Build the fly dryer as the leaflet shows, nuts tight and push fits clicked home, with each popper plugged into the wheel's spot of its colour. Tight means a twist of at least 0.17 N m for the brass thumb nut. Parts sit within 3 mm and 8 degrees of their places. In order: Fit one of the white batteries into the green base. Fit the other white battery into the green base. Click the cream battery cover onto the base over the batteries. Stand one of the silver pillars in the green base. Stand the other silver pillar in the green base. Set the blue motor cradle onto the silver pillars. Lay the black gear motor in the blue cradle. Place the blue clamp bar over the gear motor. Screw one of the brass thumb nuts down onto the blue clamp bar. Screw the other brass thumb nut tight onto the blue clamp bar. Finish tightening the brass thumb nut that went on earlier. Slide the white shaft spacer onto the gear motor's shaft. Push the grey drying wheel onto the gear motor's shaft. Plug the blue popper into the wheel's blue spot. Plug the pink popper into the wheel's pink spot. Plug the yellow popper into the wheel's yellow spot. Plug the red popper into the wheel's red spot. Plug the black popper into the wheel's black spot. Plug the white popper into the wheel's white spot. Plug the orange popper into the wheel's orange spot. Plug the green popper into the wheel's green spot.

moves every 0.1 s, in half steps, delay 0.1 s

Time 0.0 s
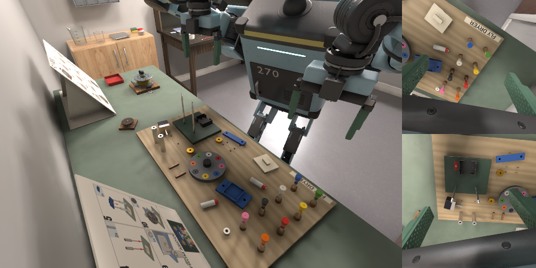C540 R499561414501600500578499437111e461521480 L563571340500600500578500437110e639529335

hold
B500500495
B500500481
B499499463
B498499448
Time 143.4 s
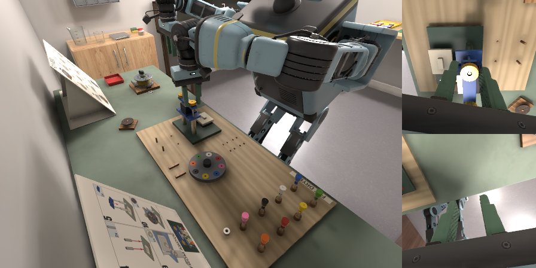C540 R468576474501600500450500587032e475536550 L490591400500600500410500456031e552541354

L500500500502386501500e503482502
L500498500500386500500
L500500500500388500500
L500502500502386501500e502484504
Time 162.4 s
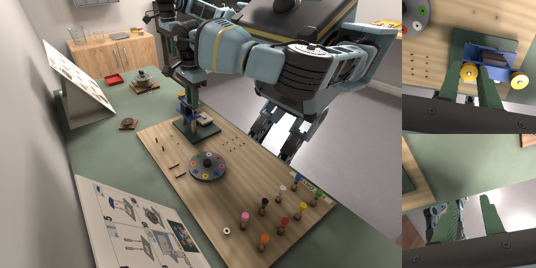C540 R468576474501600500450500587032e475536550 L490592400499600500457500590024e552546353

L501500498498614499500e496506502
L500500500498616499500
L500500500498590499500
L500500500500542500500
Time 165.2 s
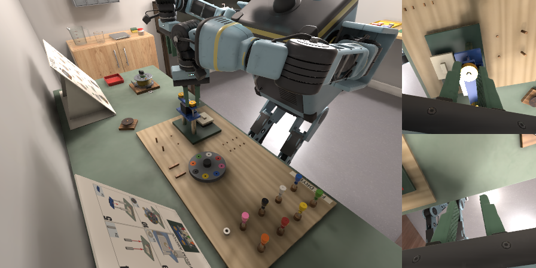C540 R468576474501600500450500587032e475535550 L490592400499600500401499484023e552543353

L502500501500550500500
L502500501500578500500
L502500501500600500500e498506499
L502500501500608500500
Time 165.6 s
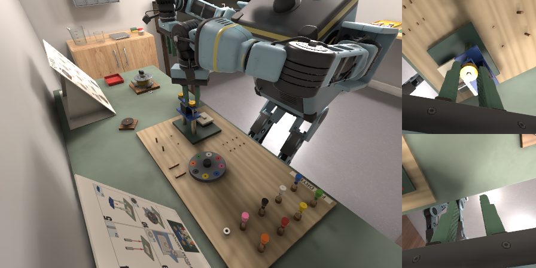C540 R468576474501600500450500587032e475535550 L490592400499600500404499528024e552544353

L503500499498610499500
L501500498498610499500e496506502
L501500498499610497500
L500500500500608500500
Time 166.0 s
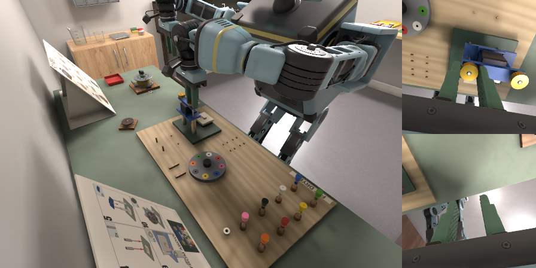C540 R468576474500600500450500587032e475536550 L490592400499600499456500590024e552546353

L500500500500608500500e502506497
L501500498498610499500
L500500500498602499500
L500500500500564500500
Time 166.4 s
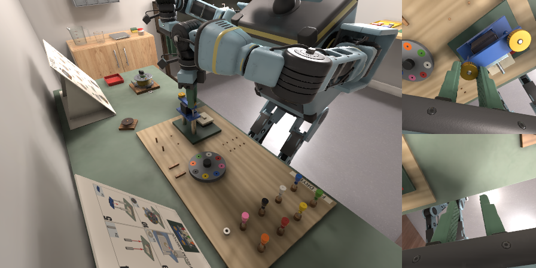C540 R468576474500600500450500587032e475536550 L490592400499600499535501594024e551548353

hold
L500500500500504500500
hold
hold
L500500500500478500510e503490499
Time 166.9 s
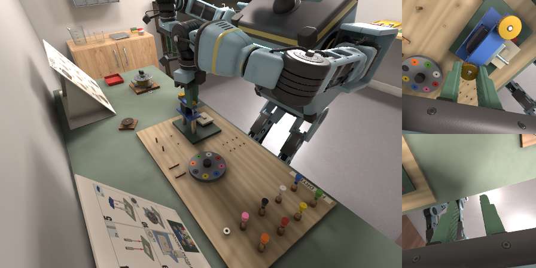C540 R468576474500600500450500587032e475536550 L490592400499600500552501586022e551549353

L500500500500450500509
L500500500500422500500
L500502500500402500500
L500500500502394501500e504488498
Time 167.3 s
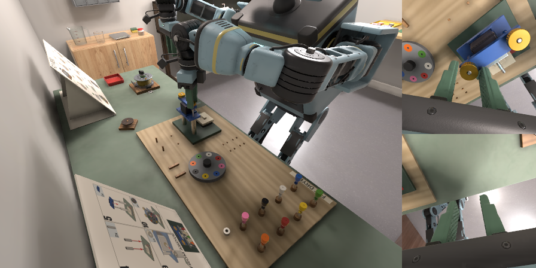C540 R468576474501600500450500587032e475536550 L490592400500600500519501598031e551547353

L500500500502394501500
L500498500500392500500
L500500500500392500500
L500502500500394500500e502486501
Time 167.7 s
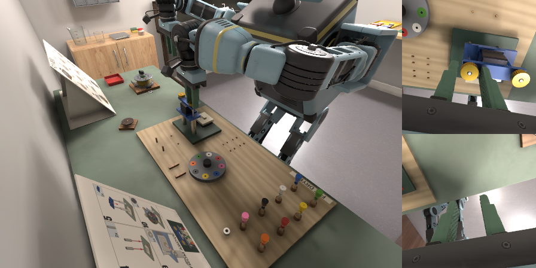C540 R468576474500600500450500587032e475536550 L490592400499600500441500581031e552546353

L500500500500394500500
L500498500500394500500
L500502500500400500500
L500500500500436500500e504490501
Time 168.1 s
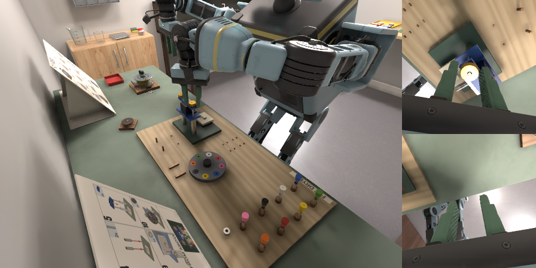C540 R468576474501600500450500587032e475536550 L490592400500600500401500513031e552544353

hold
hold
L500500500500500500500
hold
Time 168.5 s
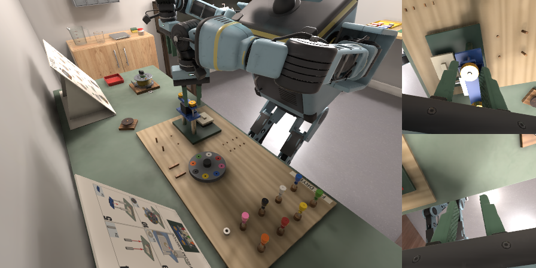C540 R468576474501600500450500587032e475536550 L490592400500600500401500484031e552542354

hold
L500500500500502500492
hold
L500500500500500500500
L500500500500500500492
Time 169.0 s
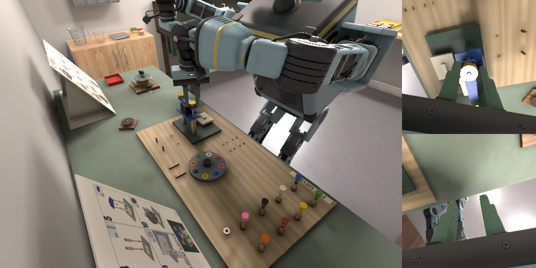C540 R468576474501600500450500587032e475536550 L490592400499600500401499485024e552542354

hold
L503500499500500500492
L503500499500504500500
L503500499500524500500
L500500500500550500500
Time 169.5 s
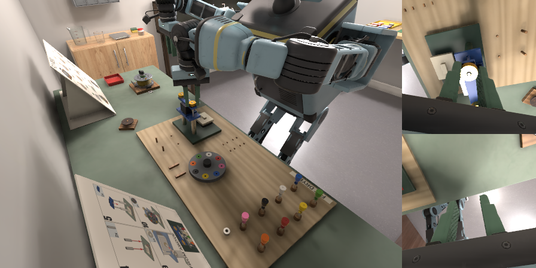C540 R468576474501600500450500587032e475536550 L490592400499600500401499488023e552542353

L502500501500578500500
L502500501498598499500e498506499
L502500501498606499500
L502500501498610499500
